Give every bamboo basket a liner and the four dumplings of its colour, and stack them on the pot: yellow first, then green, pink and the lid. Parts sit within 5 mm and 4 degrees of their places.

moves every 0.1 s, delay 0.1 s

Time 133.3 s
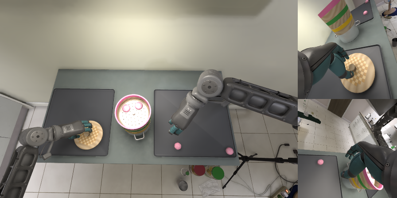C569 R530646277492600503440498420055t514512625i524582625m506582625r490540566e619585255 L414685273500600500413500451048t515485624i521422625m503423625r488422622e386624176 E500569

R548524484497509497500
R549523484497508497500
R549523484497508496500
R549524484497508496500
R549524484498508497500
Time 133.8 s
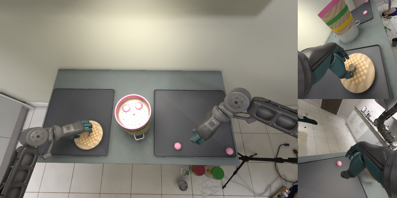C569 R556658268498600498428497431055t514512625i524582625m506582625r490540566e633581234 L414685273500600500413500451048t515485624i521422625m503423625r488422622e386624176 E500569

R549524484498508497500
R549524484497509497500
R549524484497509497500
R549523484498508497500
R549523483498507497500
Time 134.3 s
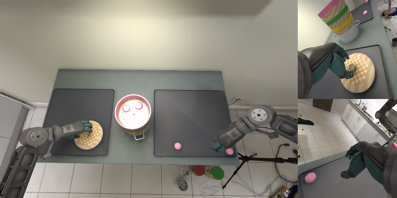C569 R583671259502600494418498443055t514512625i524582625m506582625r490540566e639575218 L414685273500600500413500451048t515485624i521422625m503423625r488422622e386624176 E500569

R547525484498506497500
R540529486498505498500
R532531490499503498500
R518526494
R507519497
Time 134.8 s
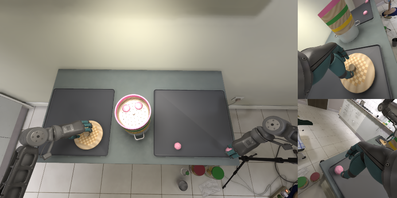C569 R604685252505599490413500451055t514512625i524582625m506582625r490540566e639574213 L414685273500600500413500451048t515485624i521422625m503423625r488422622e386624176 E500569

R501510500
hold
hold
hold
R500505501t501505500i500495500m500495500
R500511501
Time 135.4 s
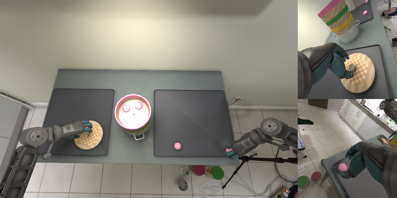C569 R605689251506599491413500451055t514512625i524582625m506582625r490540566e639576215 L414685273500600500413500451048t515485624i521422625m503423625r488422622e386624176 E500569

R500517500i500495500m500495500
R500518500t500504500i500495500m500495500e497508511
R500515500t500504500i500495500m500495500
R500510501t500504500i500495500m500495500
Rt500505500i500495500m500495500
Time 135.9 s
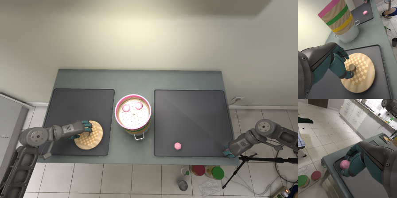C569 R605697252506599491413500451040t515519625i524573625m506574625r490540566e638580219 L414685273500600500413500451048t515485624i521422625m503423625r488422622e386624176 E500569

R500502500t500505500i500495500m500495500
Rt500505500i500495500m500495500
Rt500505500i500495500m500495500
Rt499500500i500495500m500500499
R500499500t500505499i499499500m500498499
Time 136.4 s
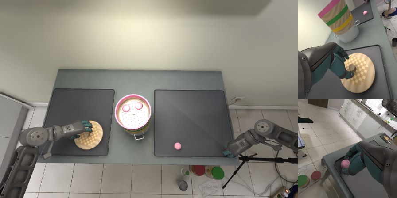C569 R605698251506599491413500451030t515523625i524567626m506568626r490540566e637581220 L414685273500600500413500451048t515485624i521422625m503423625r488422622e386624176 E500569

R500494500t500510498i499498499m500496499r500501498
R500486500t501515496i499496498m500494498r500500497
R498473500t501513497
R494463502t501513497i499493498m500493497r500500497
R481461506500499500500m499493498r500500497
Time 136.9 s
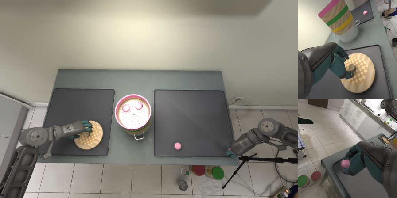C569 R604690252506599491413501451028t515525624i524567625m507569625r490540563e638577217 L414685273500600500413500451048t515485624i521422625m503423625r488422622e386624176 E500569

R468464510500498500500
R457470512500497501500r500500497
R454474513499496501500
R453477514499495500500
R453477515500495500500r500501498
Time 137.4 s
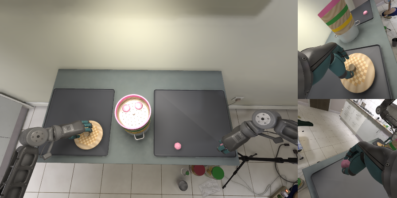C569 R585673257506599491416500446028t515525624i524567625m506568625r490540559e639574216 L414685273500600500413500451048t515485624i521422625m503423625r488422622e386624176 E500569

R452477514500495500500
R452476513500496500500e491508530
R453476514500496500500r500501499e489509532
R453476514500495501500e487510533
R453477513500495501500e483511536
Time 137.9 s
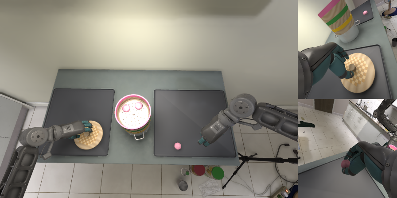C569 R560660265507599491421501439028t515525624i524567625m506568625r490542557e635579230 L414685273500600500413500451048t515485624i521422625m503423625r488422622e386624176 E500569

R453477514500496500500r500501499
R453477514500496500500
R453476514500495501500
R452476514500495501500
R453477514500496500500e466503539
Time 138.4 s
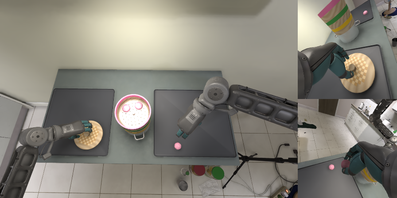C569 R535648273508599492427500432028t515525624i524567625m506568625r490543556e624584250 L414684273500600500413500451048t515485624i521422625m503423625r488422622e386624176 E500569

R452478514500496500500e464499538
R452479514500495500500e460497537
R451482514500495500500
R450485515500496500500
R449490515500496501500
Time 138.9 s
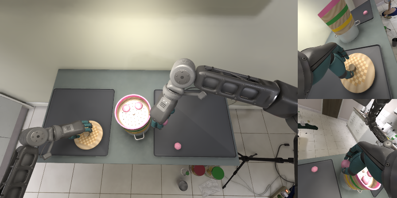C569 R509637280509599492433500426028t515525624i524567625m506568625r490543556e603585270 L414685273500600500413500451048t515485624i521422625m503423625r488422622e386624176 E500569

R450497515500497501500
R461516511500498500500e460506514
R474533507e472512506
R488540503e486516499
R496536501501500501500e493515497
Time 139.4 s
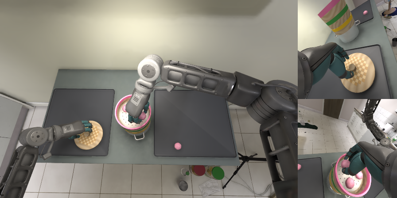C569 R489644286509599492436500423028t515525624i524567625m506568625r490543556e581588280 L414685273500600500413500451048t515485624i521422625m503423625r488422622e386624176 E500569

R500525501
R501515500
R501506500
hold
hold
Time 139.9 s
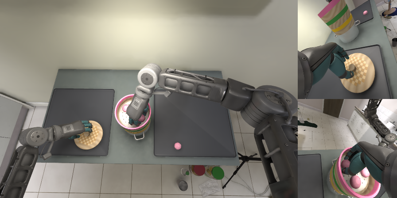C569 R489654286508599493436500423028t515525624i524567625m506568625r490543556e579593278 L414685273500600500413500451048t515485624i521422625m503423625r488422622e386624176 E500569

R500501500t500506499i500497499m500496499
Rt501500500i500499500m500499500
R500501500t500498500i500502500m500502500
R500500500t500496500i500505500m500505500
R500495500t500490500i500512500m500511500r500499502
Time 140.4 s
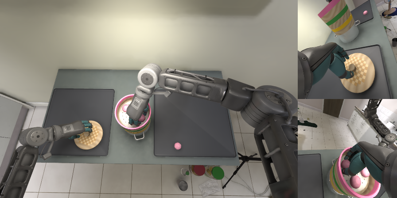C569 R489654286508599493436500423032t515522625i524568625m506570625r490543556e579593278 L414685273500600500413500451048t515485624i521422625m503423625r488422622e386624176 E500569

R500488500t500488500i500513500m500513500r500499505
R500477501t500492500m500509500r500499506
R502469499r500499505
R509463494500502500500r500499505
R520465489500504500500r500499504e527483496
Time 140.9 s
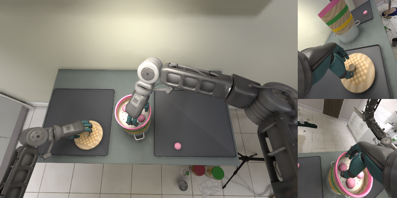C569 R489643286508599493436500424056t515512625i524582625m506582625r490541562e580590279 L414685273500600500413500451048t515485624i521422625m503423625r488422622e386624176 E500569

R532480482500508500500r500499503e541487488
R540497476499512500500
R542513474499514500500r500500501
R540523476499514500500
R535532480500514500500
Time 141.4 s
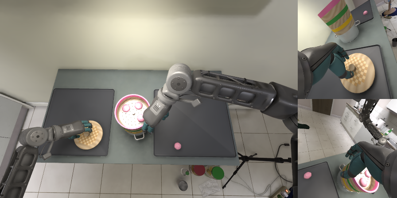C569 R507639275507599492422500437056t515511625i524582625m506582625r490540566e602586270 L414685273501600500413500451048t515485624i521422625m503423625r488422622e386624176 E500569

R532537482500514500500
R528541483499515500500e530505467
R527543484499515500500
R526543486500514500500
R526543485500514500500
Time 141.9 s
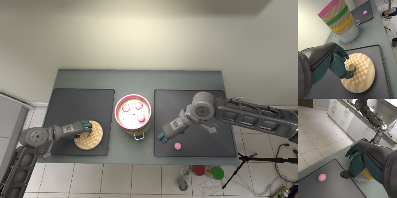C569 R523660266504599490408500460056t515511625i524582625m506582625r490540566e620589252 L414684273500600500413500451048t515485624i521422625m503423625r488422622e386624176 E500569

R525543486500514500500
R524543486500514500500
R519541490501510500500
R513538492501506500500
R506528497500503500500e498506499
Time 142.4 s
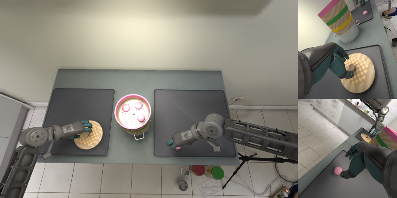C569 R535682259502599489402500481056t515511625i524582625m506582625r490540566e628592238 L414685273500600500413500451048t515485624i521422625m503423625r488422622e386624177 E500569

R502517499
R500508501
hold
hold
hold
hold
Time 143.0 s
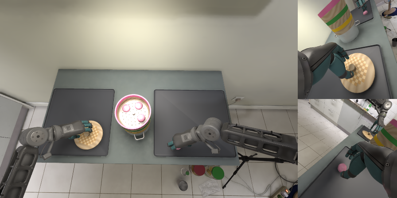C569 R536689258502599489401500483056t515511625i524582625m506582625r490540566e627595238 L414685273500600500413500451048t515485624i521422625m503423625r488422622e386624176 E500569

hold
R501505500t500505500i500495500m501495500
R501512500
R500517499i500495500m500495500
R499519499t500504500i500495500m500495500
R500515500t500504500i500495500m500495500
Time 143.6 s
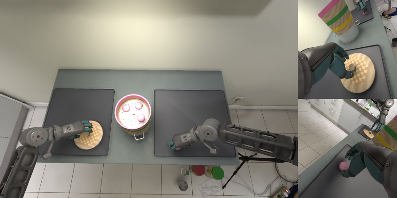C569 R536694258502599489401500483046t515516625i524577625m506577625r490540566e626597238 L414685273500600500413500451048t515485624i521422625m503423625r488422622e386624176 E500569

R500510500t500504500i500495500m500495500
R500505500t500504500i500496500m500495500
R500502500t500505500i500496500m500495500
Rt500505500i500496500m500495500
Rt500505500i500496500m500495500
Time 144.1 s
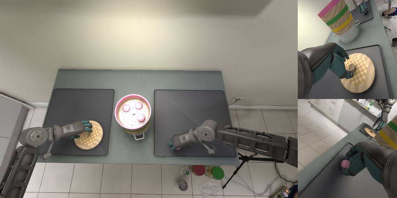C569 R536698258502599489401500483033t516522625i524570625m506570625r490540566e624600239 L414685273500600500413500451048t515485624i521422625m503423625r488422622e386624176 E500569

Rt499500500i500496501m500499500
R500499500i500496500
R500494500t500504499i499500500m500498499
R500485500t501510498i499499499m500496498r500500499
R498471501500501500500t501512498i499498499m500494498r500500497
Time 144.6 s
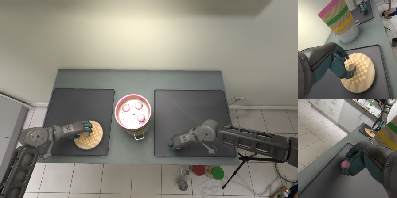C569 R536697258502599489401500483029t515523625i524566626m506568626r490540566e625599238 L414685273500600500413500451048t515485624i521422625m503423625r488422622e386624176 E500569

R496459502500502500500t500507499m500496499
R489452505500506500500t500504500r500500497
R481451508500511500500t499500501i501497500m500498501r500500502e505483503
R474451510500515500500t499500501i501497501m500497501r500500503
R472453511500516500500t499501501
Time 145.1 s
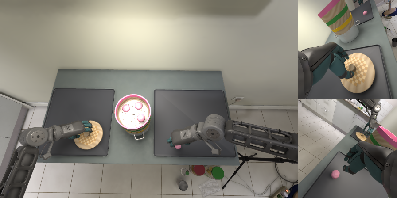C569 R530674261501599489400500495015t515532624i523563625m506563625r490540564e629591237 L414685273500600500413500451048t515485624i521422625m503423625r488422622e386624176 E500569

R481471507500510500500t500503500i500496500m500496500
Rt500504500i500494500m500496500
R499500500t500505500m500495500
Ri500495500m500496500
R500500500t500504500i500494500m500495500
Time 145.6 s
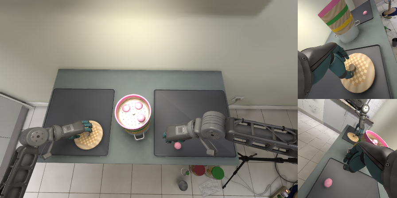C569 R524664263500599489400501507005t515537624i524556626m506556625r490540566e628589240 L414685273500600500413500451048t515485624i521422625m503423625r488422622e386624176 E500569

R501501500t500490500i500510500m500511500
R504505499t500477500i500520500m500519500
R508511497500501500500t500474500i501529500m500526500
R513519495500503500500i500520499m500518500
R518526493500504500500
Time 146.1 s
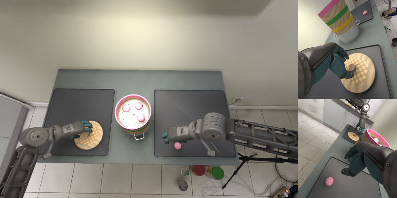C569 R526667262500599489400501508045t515517625i525577626m507576625r490540566e629589238 L414685273500600500413500451048t515485624i521422625m503423625r488422622e386624176 E500569

R522533492500506500500
R521536492500506500500
R516535494500505500500
R509529497500504500500
R504521499
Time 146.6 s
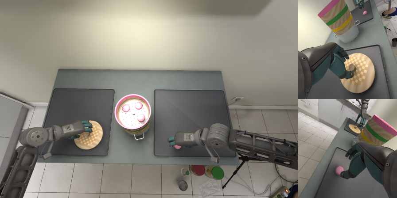C569 R536684259499599489401501517056t515511624i524582625m507582625r490540566e631591231 L414685273500600500413500451048t515485624i521422625m503423625r488422622e386624177 E500569

R501512499
R501505500
hold
hold
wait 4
R500506500t500506500i500495500m500495500
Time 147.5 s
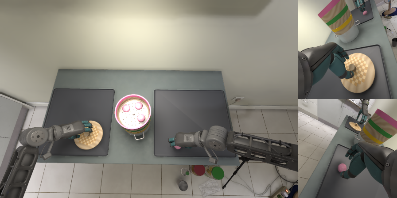C569 R536689258499599489402501518056t515511624i524582625m507582625r490540566e631593231 L414685273500600500413500451048t515485624i521422625m503423625r488422622e386624176 E500569

R499513500
R499518500i500495500m500495500
R499520501t500504500i500495500m500495500
R500517501t500504500m500495500
R500511500t500504500i500496500m500495500
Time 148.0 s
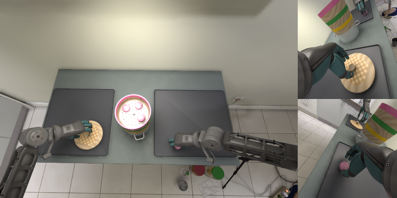C569 R536696259499599489402501518044t515517624i524576625m507576625r490540566e629597233 L414685273500600500413500451048t515485624i521422625m503423625r488422622e386624176 E500569

R501505499t500504500i500496500m500495500
Rt500504500i500496500m500495500
R500500500t500504500i500496500m500495500
Rt500505500i500496500m500495500
Rt499500500i500496501m500501500
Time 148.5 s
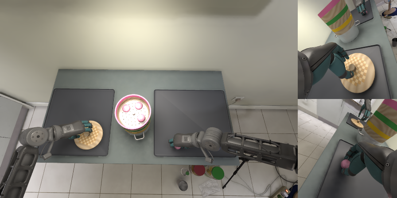C569 R536699259499599489402501518032t515522625i524570625m507569625r490540566e628598233 L414685273500600500413500451048t515485624i521422625m503423625r488422622e386624176 E500569

R500499500i500496501m500501500
R500494500t500503499i499500500m500498499
R500485500t501509499i499499499m500495499r500500499
R499471501t501512498i499497498m500493498r500500497
R496459502500501500500t500506499i500499499m500497499e509481497
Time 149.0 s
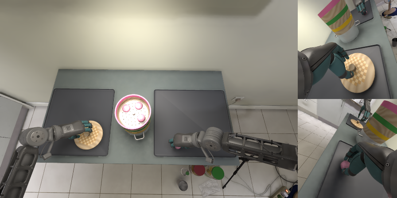C569 R536696259499599489402501518028t515524624i524567625m507567625r490540566e629597233 L414685273500600500413500451048t515485624i521422625m503423625r488422622e386624176 E500569

R488452505500504500500t500504499i500498500m500498500r500500497
R481449508499507500500t499500501i500498501m500497501r500500502
R475450509499509500500r500500503
R472451510500509500500t500501501i500497500m500496500
R471453511500509500500t500503500i500495500m500495500
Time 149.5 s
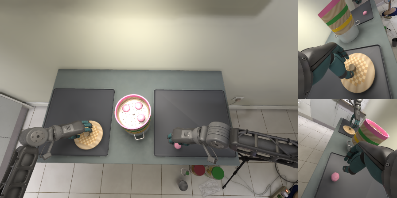C569 R529671262498599489404501527016t515531624i523564625m507561625r490540565e631590232 L414685273500600500413500451048t515485624i521422625m503423625r488422622e386624176 E500569

R481470508500506500500t500504500
Rt500504500i500496500m500496500
Rt500504500i500495500m500495500
R500500500t500504500i500495500m500495500
Rt500504500i500495500m500495500
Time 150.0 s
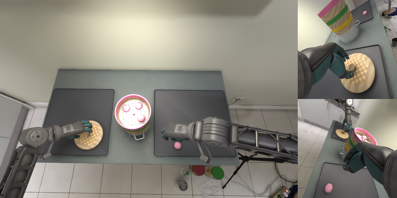C569 R521658265497599489406501535006t515536624i523558625m507555625r490540566e629591237 L414685273500600500413500451048t515485624i521422625m503423625r488422622e386624176 E500569

R501501500t500491500i500509500m500512500
R504506498t500478500i500523500m500525500
R509513496500499500500t500474500
R516523494500496500500i500519500m500520500
R521533492500494500500
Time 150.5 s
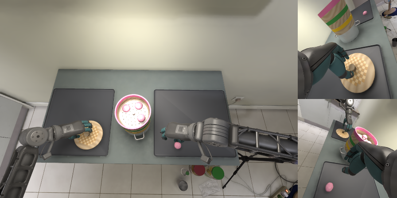C569 R522661264497599490406501534037t515521625i524573626m507572625r490540566e630590235 L414685273500600500413500451048t515485624i521422625m503423625r488422622e386624176 E500569

R525540491500492500500
R525543490500491500500
R521542492500492500500
R515538495500494500500
R507527498
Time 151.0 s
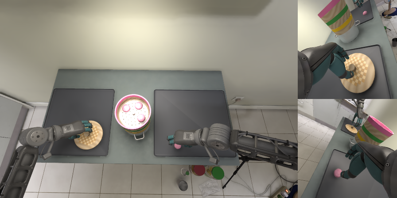C569 R534681259499599489402501521056t515512624i524582626m507582625r490540566e632591230 L414685273500600500413500451048t515485624i521422625m503423625r488422622e386624176 E500569

R502516499
R500507500
R500502500
hold
hold
hold
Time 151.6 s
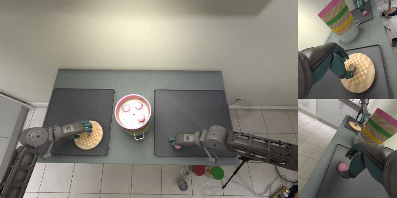C569 R536689259499599489402501519056t515511624i524582626m507582625r490540566e630594231 L414685273500600500413500451048t515485624i521422625m503423625r488422622e386624176 E500569

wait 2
R500507500t500507500i500495500m499495500
R500514501
R499518500i500495500m500495500
R499519500t500504500i500494500m500495500
R500516500t500503500i500494500m500495500
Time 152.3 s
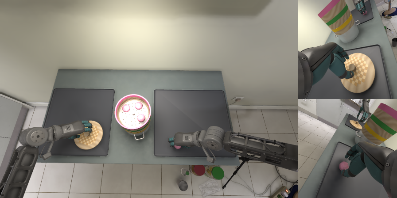C569 R536695259499599489402501519044t515518624i524577626m506577625r490540566e629596232 L414685273500600500413500451048t515485624i521422625m503423625r488422622e386624176 E500569

R500511501t500503500i500494500m500495500
R500505500t500504500i500494500m500495500
R500502500t500504500i500494500m500495500
Rt500504500i500494500m500495500
Rt500499500i500499500m500495500
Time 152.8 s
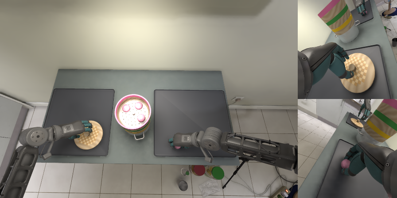C569 R536699259499599489402501519032t515522624i524568626m506570625r490540566e627599233 L414685273500600500413500451048t515485624i521422625m503423625r488422622e386624176 E500569

Rt500503499i500497499m500499499
Rt500508499i499496499m500498499r500500498
Rt501514497i499494498m500497498r500500497
hold
Rt501513497i499493498m500495498r500500497
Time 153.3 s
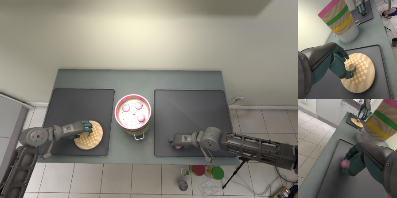C569 R536699259499599489402501519030t515523624i524567626m506568625r490541564e627599233 L414685273500600500413500451048t515485624i521422625m503423625r488422622e386624176 E500569

Rt501512498r500500497
R500499500
R500495500m500494499r500500497
R500489500
R500480500
R499472500r500501498e507485498
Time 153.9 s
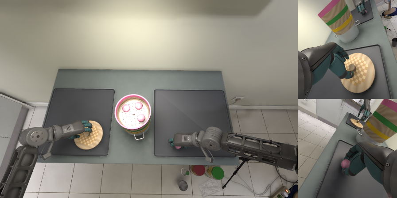C569 R536697259499599489402501518029t515523624i524567625m506568625r490541559e628598232 L414685273500600500413500451048t515485624i521422625m503423625r488422622e386624176 E500569

R495462502500501500500
R489454505500504500500
R481452507500506500500r500501498
R475453509500508500500
R472454510500509500500
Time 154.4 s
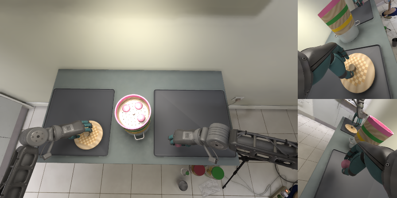C569 R532676261498599490403501524029t515523624i524567625m506568625r490542557e631591231 L414685273500600500413500451048t515485624i521422625m503423625r488422622e386624176 E500569

R472454511500510500500
R473454511500510500500
R472455511499509501500e488501524
R469457512500509501500
R466460513500509500500
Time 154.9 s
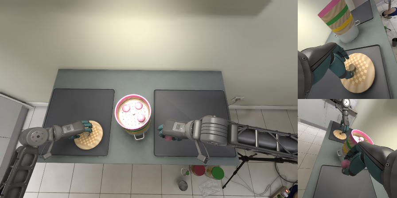C569 R517652267497599490408501540029t515523624i524567625m506568625r490542556e628591240 L414685273500600500413500451048t515485624i521422625m503423625r488422622e386624176 E500569

R461466514500510500500
R456473516500510500500
R452482518500509500500
R450489519500509500500e449511539
R450496520500509501500e448508533
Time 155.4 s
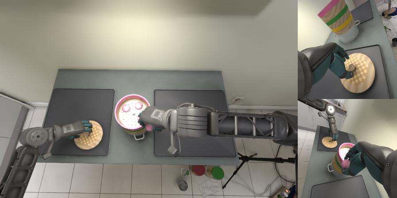C569 R495636275495599490416501555029t515523624i524567625m506568625r490542556e609597260 L414685273500600500413500451048t515485624i521422625m503423625r488422622e386624176 E500569

R453503519501508501500e451510524
R465522513501505500500
R479538507500502500500
R492542503
R499535501
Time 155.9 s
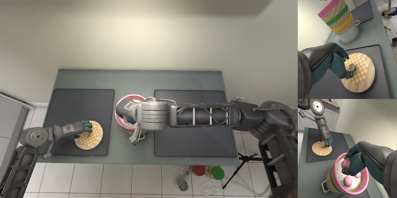C569 R475643283494599491423502564029t515523624i524567625m506568625r490542556e587604270 L414685273500600500413500451048t515485624i521422625m503423625r488422622e386624176 E500569

R501524500
R501515500
R500507500
hold
R500500500
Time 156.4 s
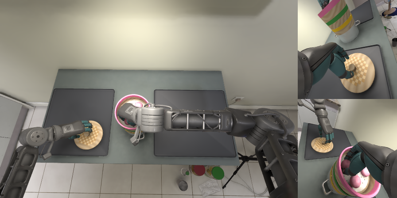C569 R474655283494599491423501564029t515523624i524567625m506568625r490542556e587609267 L414685273500600500413500451048t515485624i521422625m503423625r488422622e386624176 E500569

hold
Rt502509498i500495499m499496498r500501500 L500501500t500495500i500505500m501504500r500505500
Rt501503500i500498500m500499500r500501500 L500505500
R500501500t500499500i500501500m500501500r500499500 L500511500t500495500m500504500r500505500
Rt499497500i499503500m501503500r500499500 L500516499t500496500i500504500m500504500r500506500
R500500500t499495500i500505500m500505500 L500518499t500496500i500504500m500504500r500506500
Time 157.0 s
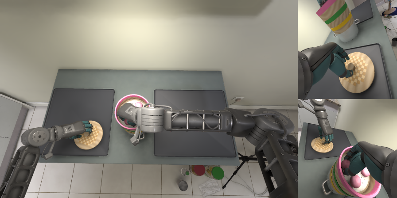C569 R474655283494599491423501564032t516522625i524568626m506569626r490542556e587609267 L414688273500600500413500451038t515480624i521427625m504427625r488427622e387625177 E500569

R500494500t499487500i500515500m500514500r500499504 L500515500i500504500m500504500r500506500
R500486500t500491500i500512500m500511500r500498507 L500510501t500496500i500504500m500504500r500506500
R500473500r500499508e500488508 L500505500t500496500i500504500m500504500r500506500
R502464501r500499506e501483511 Lt500496500i500504500m500504500r500506500
R513460505r500500504e510479508 Lt500496500i500504500m500504500r500506500
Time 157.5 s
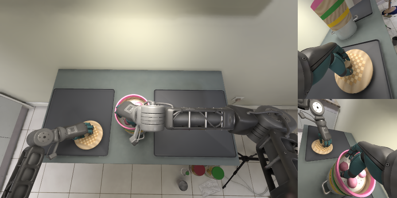C569 R474647283494599491423501564056t515511625i524582626m507582625r490540563e587607268 L414694273500600500413500451027t515474624i521433625m504433625r488437622e388626177 E500569

R526464510501500499500t500501500 Lt500496500i500504500m500504500r500506500
R540478515t500501500 Lt500496500i500504500m500504500r500506500
R548494519502500499500 Lt500496500i500504500m500504500r500506499
R552503520502500498500 Lt500498500i499500500m500504500r500506499
R552504520502500498500 L500499500i500501500m500499500r500498500
